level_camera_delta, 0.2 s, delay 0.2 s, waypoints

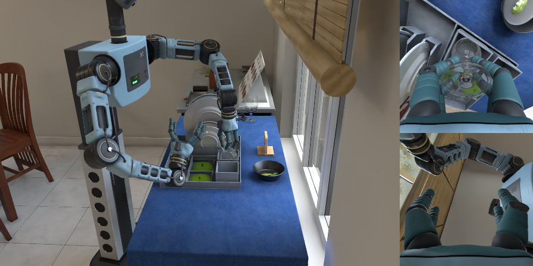R -73 558 1286, 25 -70 66, -94 0 35, 110, tips 19 -63 131, 19 63 131, -19 63 131, -19 -63 131. L 96 708 1390, 0 100 0, 42 0 -91, 18, tips 19 16 131, 19 -18 131, -19 -17 131, -19 17 130. Base. Camera 1591, -2 42 91, 100 4 0

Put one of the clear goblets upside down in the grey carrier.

R500500499500500500501t500500500i500501500m500500500r500499499 L500500500501501499529t500520500i500483500m500481500r500518501 B500500500
